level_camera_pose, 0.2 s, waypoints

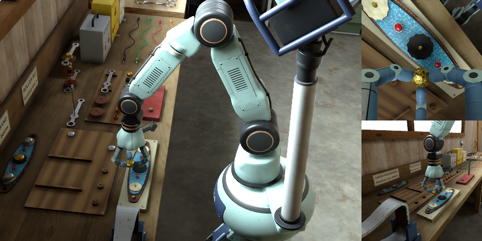R -86 1024 1156, 0 100 -1, 18 -1 -98, 27, tips 0 -23 133, 18 11 132, -18 10 132. Base. Camera 1090, 5 59 81, 100 -8 0
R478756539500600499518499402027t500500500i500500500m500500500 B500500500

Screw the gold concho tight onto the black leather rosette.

R482757541500600500536500407012t500507497i491493494m510495494
